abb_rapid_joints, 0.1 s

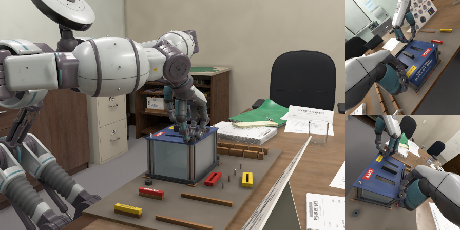R joints 135 51 -95 104 113 -58 -30, 725 -114 917, 1 0 -100, 21 98 0, 27, tips 21 34 153, 34 81 155, 9 82 154. L joints 142 54 -98 137 67 -68 66, 587 78 916, -1 -1 -100, -91 41 1, 27, tips 22 -34 153, 34 -82 155, 9 -82 155. Torso joints 276. Base. Camera 1177 -1154 1223, -43 88 -21, 90 44 -1
T_ROB_R: MoveAbsJ [135.1,51.0,-94.7,104.0,113.0,-57.5,-30.1], vmax, fine, tool0;
T_ROB_R: g_MoveTo 27.1;
T_ROB_R: Set_thumb [21.0,34.2,153.0];
T_ROB_R: Set_index [33.8,81.3,154.5];
T_ROB_R: Set_middle [8.9,82.2,154.2];
T_ROB_L: MoveAbsJ [142.0,54.1,-98.4,137.4,66.6,-68.2,66.1], vmax, fine, tool0;
T_ROB_L: g_MoveTo 27.5;
T_ROB_L: Set_thumb [21.5,-34.2,153.2];
T_ROB_L: Set_index [34.0,-82.2,154.6];
T_ROB_L: Set_middle [9.4,-81.9,154.8];
Set_torso [276.0];
Set_base [0.0,0.0,0.0];

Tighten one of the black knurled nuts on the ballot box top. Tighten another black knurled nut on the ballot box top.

T_ROB_R: MoveAbsJ [132.0,46.3,-91.1,95.4,124.4,-70.7,-56.7], vmax, fine, tool0;
T_ROB_R: g_MoveTo 27.3;
T_ROB_R: Set_thumb [20.6,34.3,153.0];
T_ROB_R: Set_index [33.8,81.2,154.5];
T_ROB_R: Set_middle [8.9,82.3,154.2];
T_ROB_L: MoveAbsJ [143.2,47.4,-98.7,138.8,63.2,-84.9,93.2], vmax, fine, tool0;
T_ROB_L: g_MoveTo 27.3;
T_ROB_L: Set_thumb [21.7,-34.0,153.2];
T_ROB_L: Set_index [34.1,-81.4,154.9];
T_ROB_L: Set_middle [9.4,-81.8,154.8];
Set_torso [274.6];
Set_base [-0.2,0.0,0.0];
